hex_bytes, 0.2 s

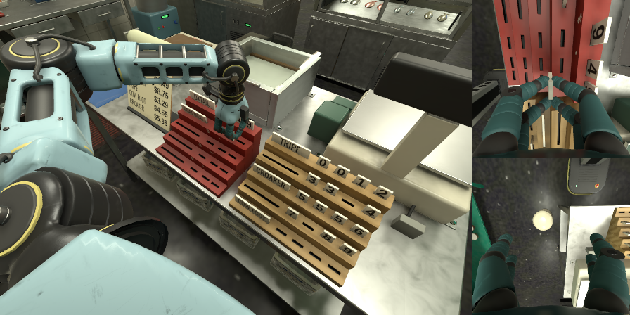R 533 259 -93, 0 100 0, -78 0 63, 112, tips 19 -66 131, 19 66 131, -19 66 131, -19 -66 131. L -13 427 454, -1 99 16, 62 -12 77, 0, tips 19 7 131, 19 -9 131, -19 -5 130, -19 6 130. Base. Head 39 50. Camera 598, 0 77 64, 100 0 0

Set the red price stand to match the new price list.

8008008008008008000008008008008008008008008008008008008009AC88788A81B823803FFF800800800800800800800800800800800800800800800800800
